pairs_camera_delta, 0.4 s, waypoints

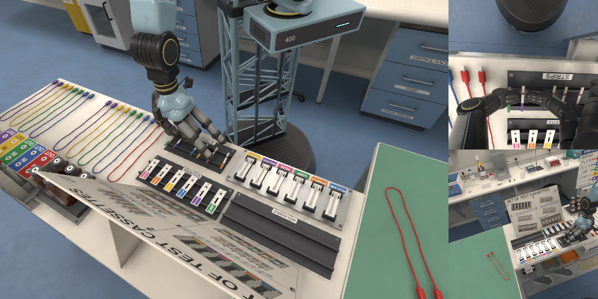R -129 -36 766, 9 67 74, 87 31 -39, 7, tips 0 -16 157, 30 125 157, 0 14 160, -30 119 162. Camera 565, -5 -65 -75

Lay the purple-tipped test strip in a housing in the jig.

position x=+0 y=+1 z=+1 rotation rx=+0.0 ry=+0.1 rz=-0.1 grip=-7 thumb thumb_x=+0 thumb_y=+5 thumb_z=+0 index index_x=+0 index_y=+0 index_z=+0 middle middle_x=+0 middle_y=-7 middle_z=+0 ring ring_x=+0 ring_y=+6 ring_z=-6
